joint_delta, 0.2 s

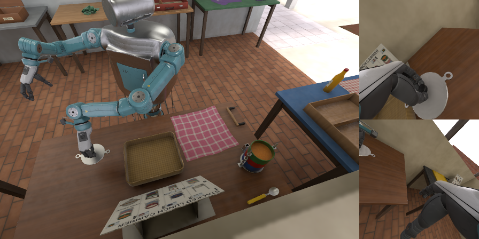R joints 28 68 1 125 64 -90 32, 440 -380 1076, 0 0 -100, 100 0 0, 96, tips 15 -12 123, 21 106 124, 4 106 125. L joints 81 -2 -85 63 37 -97 103, 585 15 935, 0 0 -100, -77 -64 0, 16, tips 15 -28 124, 21 -62 125, 4 -57 125. Torso joints 325. Base. Camera 756 550 1664, -57 -23 -79, -39 92 1

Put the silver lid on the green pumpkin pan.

R498500502501500500500500t500500500 L500500500501500499500485t501490497i500508498m500501499 B481558521
